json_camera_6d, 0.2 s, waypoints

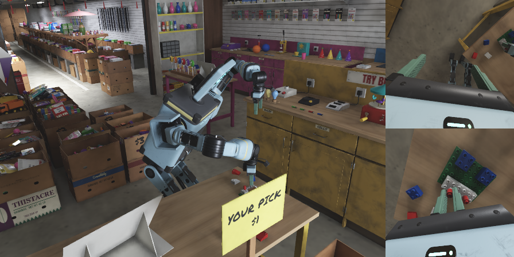R 332 302 1674, 8 92 39, -20 40 -90, 14. L 415 -121 1883, 5 92 38, -42 36 -83, 110. Base. Camera 984, -4 -92 -38
{"right": {"position": [0.332, 0.302, 1.674], "rotation": [0.976, 0.005, -0.217, -0.201, 0.397, -0.896], "gripper": 0.014}, "left": {"position": [0.415, -0.121, 1.883], "rotation": [0.904, 0.119, -0.410, -0.424, 0.364, -0.830], "gripper": 0.110}, "base": [0.000, 0.000, 0.000]}

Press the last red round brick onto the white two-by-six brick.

{"right": {"position": [0.332, 0.304, 1.674], "rotation": [0.976, 0.005, -0.217, -0.201, 0.397, -0.896], "gripper": 0.000}, "left": {"position": [0.415, -0.121, 1.883], "rotation": [0.904, 0.119, -0.410, -0.424, 0.364, -0.830], "gripper": 0.110}, "base": [0.000, 0.000, 0.000]}
